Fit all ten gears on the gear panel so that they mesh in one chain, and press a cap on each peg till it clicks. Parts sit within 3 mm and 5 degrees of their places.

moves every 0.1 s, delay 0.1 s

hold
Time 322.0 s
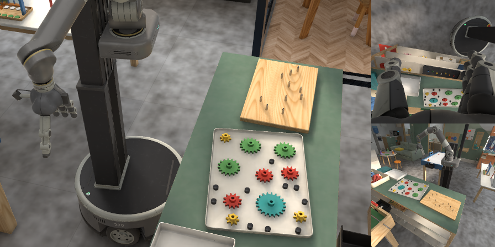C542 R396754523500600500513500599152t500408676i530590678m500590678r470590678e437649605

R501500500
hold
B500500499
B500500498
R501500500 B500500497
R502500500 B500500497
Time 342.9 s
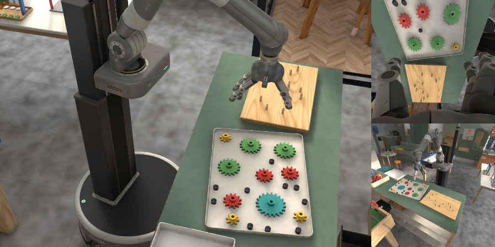C542 R571773582500600500405500530152t500407676i530617664m500590678r470617664e487658608

hold
hold
R496503496500498500500t500504500m500496500
R491508492500496500500t500512500m500488500
R485514487500494501500
R480519482500492501500t500510499m500490499
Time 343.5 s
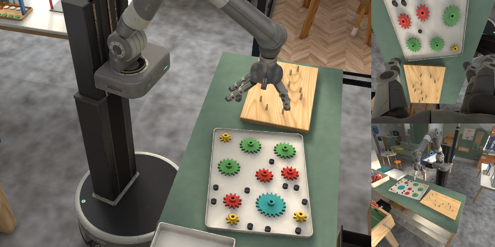C542 R568776580500600500404500526144t500414677i530621660m500582679r470621660e487658606

R476525477500490501500t500508499m500490499
R472531474500488501500t500508500m500489500
R472534474500488501500t500507500m500488500
R472535474500488501500t500507500m500488500
R473538476500489501500t500507500m500488500
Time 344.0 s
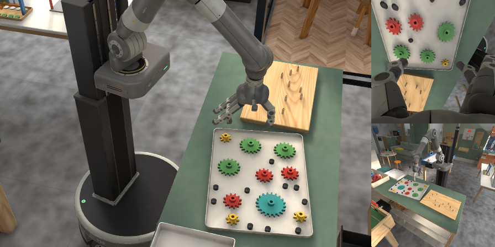C542 R554792567498600500400498505116t500426676i530621660m500566678r470621660e486661598

R475540477500490501500t500507500m500488500e504513476
R479541481499491501500t500508500m500488500e506516475
R483541484499492500500t500509500m500488498e509517478
R487538489500495500500t500510499m500488492e511517482
R492532493500497500500t500510500m500488487e511516486
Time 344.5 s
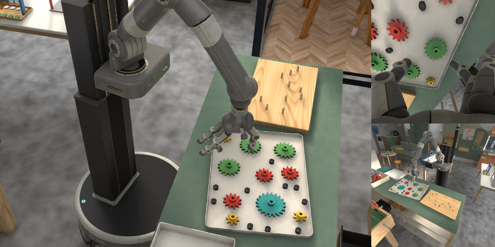C542 R542814556496600500401496487088t500436676i530621660m500548677r470621660e490669585

R496524496t500510500m500488485e510513491
R498517499t500509500m500489489e508509495
R500509500499500500500t500509498m500489494e505505498
R500504500t500511491m500491498
Rt500512487m500494500
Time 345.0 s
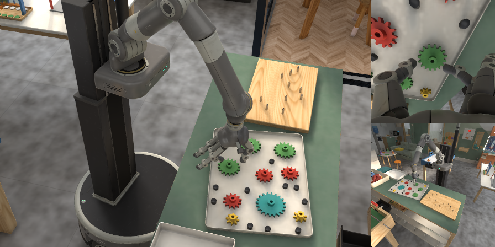C542 R541824555496600500401496485056t500450675i530621660m500529660r470621660e494674582

Rt500512484
Rt500512488
Rt500509494m500499500
Rt500507498
Rt500506500
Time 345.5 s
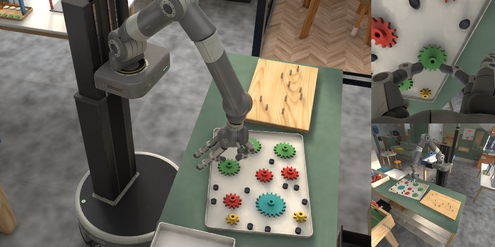C542 R541824555496600499401496485034t500468657i530621660m500525660r470621660e494674582

Rt500494503m500499499
Rt500503501i500505496r500505496
Rt500503500
hold
Ri500501499m500501500r500501499
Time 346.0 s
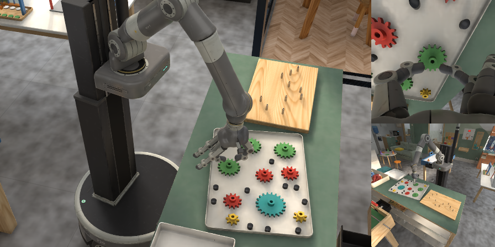C542 R541824555496600499401496485030t500471659i530624657m500524660r470624657e494674582

hold
hold
R500505500
R500510501
R500514501
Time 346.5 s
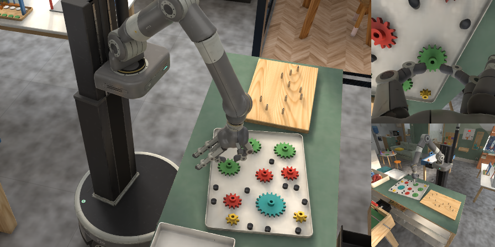C542 R541826555496600500401496486029t500473658i530625657m500525660r470625657e495675582

R501515500
R501512500
R500508500
R499504500
hold
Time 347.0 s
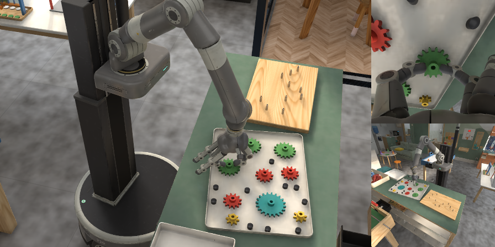C542 R541832555496600500401496485029t500473658i530625657m500525660r470625657e498679580

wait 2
R500500500t500504500m500496501
R500501500
Rt500504500m500495500
R500501500t500504500m500495500
Rt500500499m500499500
Ri500498501m500497499r500498501
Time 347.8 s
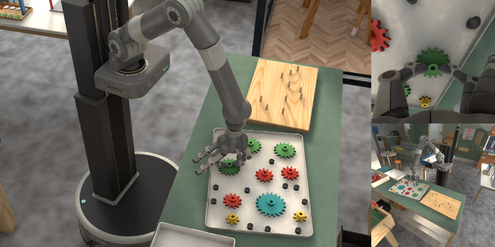C542 R541832555496600499401496485021t500477658i530625657m500520661r470625657e498679580

Rt500501498i500495504m500494497r500495504
Rt500503498i500493506m500492496r500493506
R500499500i500492506r500492506
R500494500t500505498i500492506m500493497r500492506
R500487500i500492506r500492506
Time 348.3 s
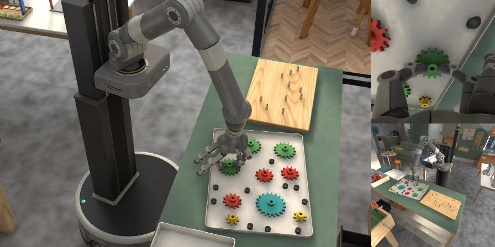C542 R541832555496600499401496485019t500476657i530617663m500518659r470617663e498678580

R500477501i500492505r500492505
R502469503500499500500t500505498i500492505r500492505
R507465514500497500500i500492505r500492505e486480515
R513467526500496501500i500492505r500492505e490481519
R518475537500494501500i500492505r500492505
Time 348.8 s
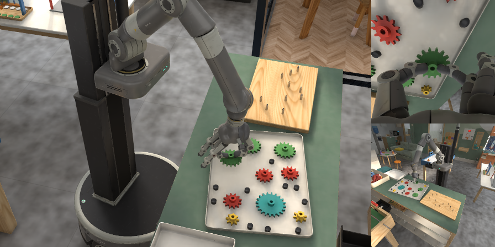C542 R543817559497600499402497483018t500477657i530605671m500518660r470605671e492669588

R522484544500493500500i500492504r500492504
R523491546501492500500
R523495547501492501500
R523498547500492500500i500497501r500497501
R524500547500492500500e513503516
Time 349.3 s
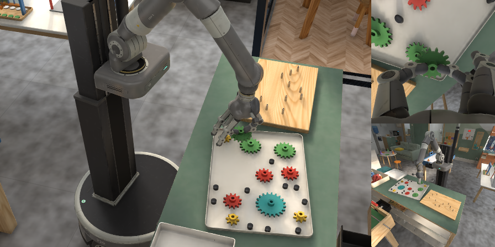C542 R555811583496600499405496469018t500477657i530596675m500518660r470596675e497666600

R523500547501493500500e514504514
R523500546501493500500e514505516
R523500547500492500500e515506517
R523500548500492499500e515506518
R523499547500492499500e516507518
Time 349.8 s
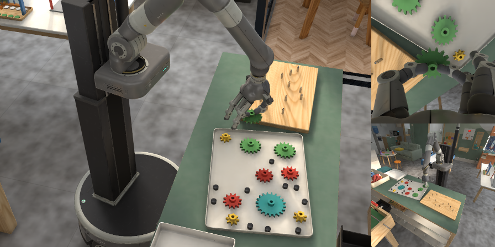C542 R568811610496600498411496456018t500477657i530595676m500518660r470595676e505669609

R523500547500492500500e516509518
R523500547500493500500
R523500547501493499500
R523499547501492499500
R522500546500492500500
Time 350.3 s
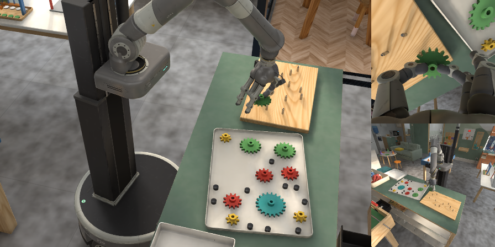C542 R581811635497600498418496443018t500477657i530595676m500518660r470595676e514675620

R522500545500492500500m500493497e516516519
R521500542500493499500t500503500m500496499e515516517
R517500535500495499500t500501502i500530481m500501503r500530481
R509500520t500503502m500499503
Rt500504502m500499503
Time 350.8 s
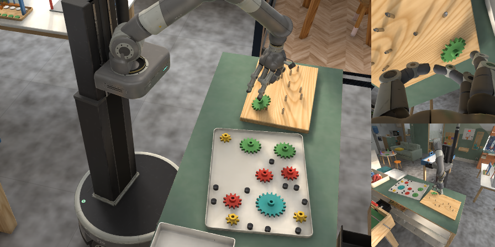C542 R592811657497600497425496434006t500482657i530608669m500511658r470608669e521682630

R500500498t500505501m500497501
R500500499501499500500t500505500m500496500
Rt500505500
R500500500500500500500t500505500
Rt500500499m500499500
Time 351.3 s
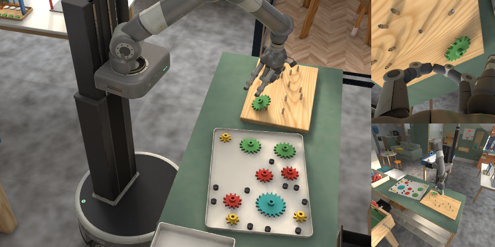C542 R592811658497600498426496433000t500487658i530624657m500508660r470624657e521682629

Rt500501498i500497503m500496498r500497503
Ri500496504m500497498r500496504
R498500498499498499500t500497499i500497502m500503499r500497502
R496500496499496497500t500489501i500501499m500512500r500501499
R494500494498494496500t500486501i500504496m500516501r500504496
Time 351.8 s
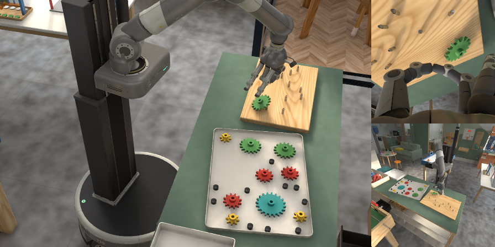C542 R592811657498600497427496432000t500486657i530620661m500509659r470620661e520681629

R493499492497492494500
R492499490496489492500t500493500i500502498r500502498
R490500488496487491500m500503500
R489500487497487491500
R489500487497487491500
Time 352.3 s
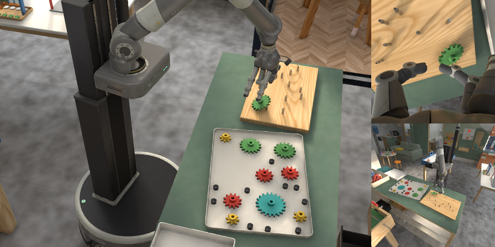C542 R588811652513599492442501419027t500474658i530624657m500524660r470624657e513673630

R489501487497487490500
R489501488497486490500
R489501488498486490500
R489501488499487491500e484488519
R490502489500488492500e486492527
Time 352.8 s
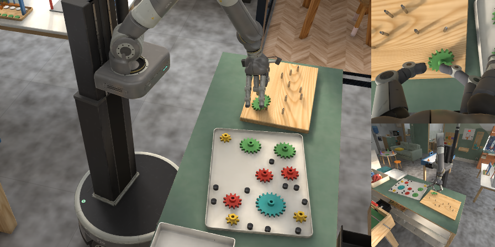C542 R582812645533594494466506406028t500473658i530624657m500524660r470624657e504665635

R492501490499489492500
R493501491500491493500
R494501493500492494500
R495503494500494495500
R497504496500496496500
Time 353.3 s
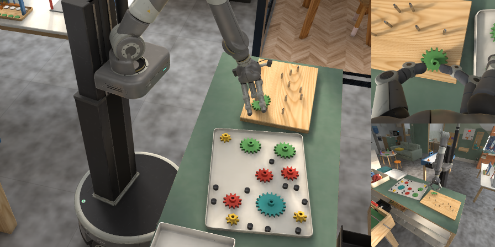C542 R578812640545589501485509402028t500473658i530624657m500524660r470624657e500664649

R499503497500498498500
Re502500499
R499501499
hold
hold
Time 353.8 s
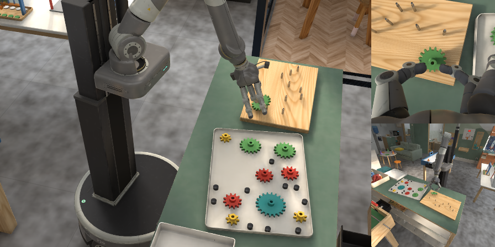C542 R577814639548588503488510401028t500473658i530624657m500524660r470624657e501665651

hold
hold
R500501500499498500500e501501499
R500503500498497500500e502502499
R501505500497495500500e504504502
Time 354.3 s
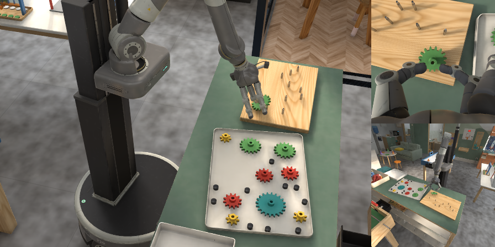C542 R577814639548588502490508401028t500473658i530624657m500524660r470624657e501666650

R501507500496494499500e506506506
R500508501496494499500e506507509
R500508501497494500500e506507510
R502508500e506508508
R503508500e506507505
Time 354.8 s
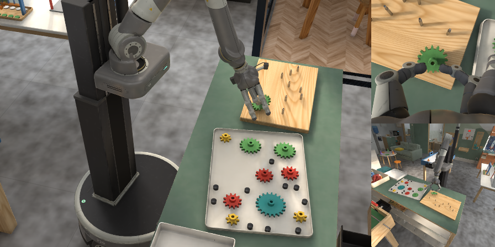C542 R578819640548588502500502400028t500473658i530624657m500524660r470624657e505669654

R503504501e504504503
Re501501501
hold
hold
R500501500
R501502500
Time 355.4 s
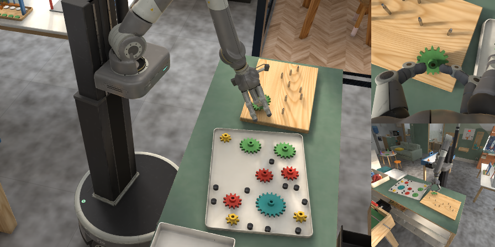C542 R579820640548588502500502400028t500473658i530624657m500524660r470624657e506670655

R502503500
R502504500
R502504500
R502503500
R502503500
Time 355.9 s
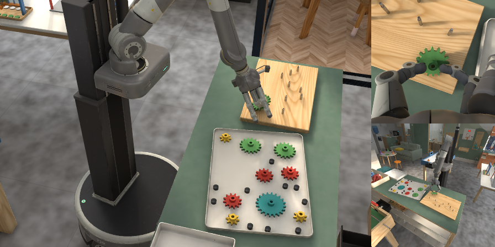C542 R580822640548588502500502400028t500473658i530624657m500524660r470624657e507672656

R502504500
R502504500
hold
hold
hold
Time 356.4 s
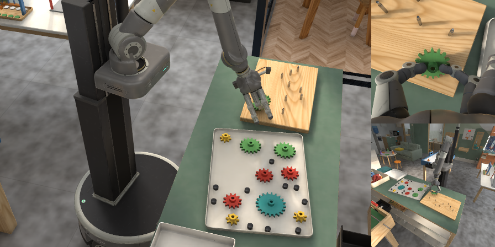C542 R581823640548588502500502400028t500473658i530624657m500524660r470624657e509673656

Rt500507500m500495500
hold
Rm500495500
R500500500t500501500m500498500
Rt500500499i500499501m500497498r500499501
Rt500501498i500495505m500494497r500495505
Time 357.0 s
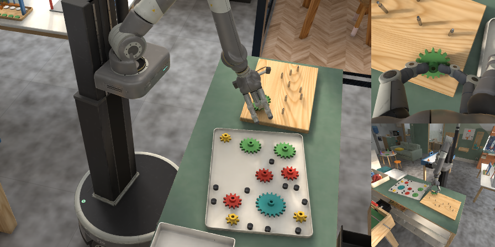C542 R581823640548588502500502400020t500478658i530624657m500521661r470624657e509673656

Rt500503498i500493506m500492496r500493506
Rt500503498i500493506r500493506
Rt500505498i500492506m500493497r500492506
Ri500492506m500493497r500492506
Ri500492506r500492506
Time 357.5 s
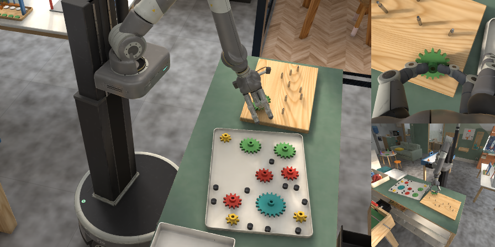C542 R581823640548588502500502400018t500478657i530614665m500519660r470614665e509673656

Ri500492505r500492505
Ri500492505r500492505
R500496500i500493504r500493504
R500491500i500493504r500493504
R499482500
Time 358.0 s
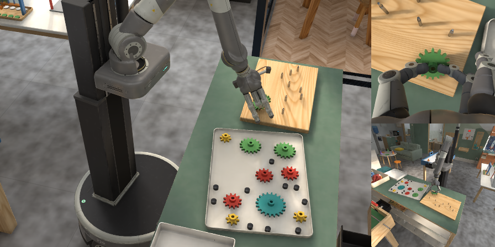C542 R581821640548588502500502400018t500478658i530603672m500519660r470603672e507672655

R499473500i500495502r500495502
R498476500500500502500
R496489500500500505500i500497501r500496501
R498497500499500506500i500496502r500496502
R498500500499501506500
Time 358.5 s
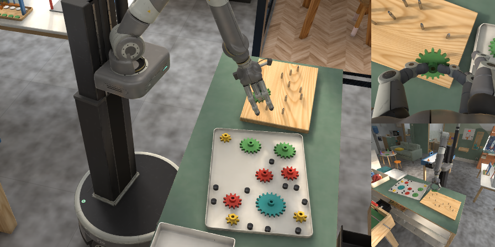C542 R580813640543590501500501400018t500478658i530597675m500519660r470597675e502664642

R496499501499501507500
R497497500499501507500
R497496500499501509500
R494497502500501512500
R493497501500501513500
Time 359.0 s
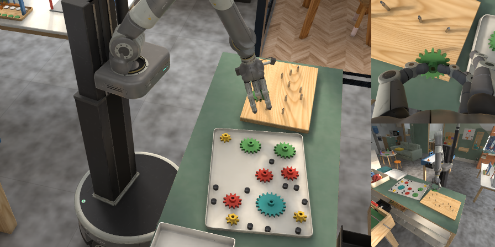C542 R577811640528596498497499400018t500478658i530595677m500519660r470595677e503665622

R492499501499501515500e511512475
R493500503499501515500
R494501502500501513500
R494501501500501511500
R496500501500500508500
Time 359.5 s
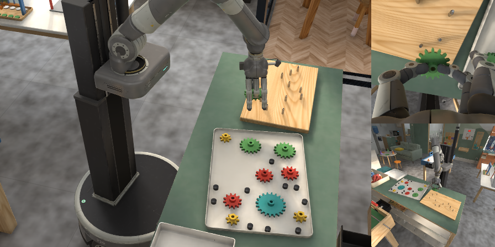C542 R573811641504600497496497400018t500478658i530595677m500519660r470595677e508670614

R498500501500500505500
hold
hold
hold
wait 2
R504500503
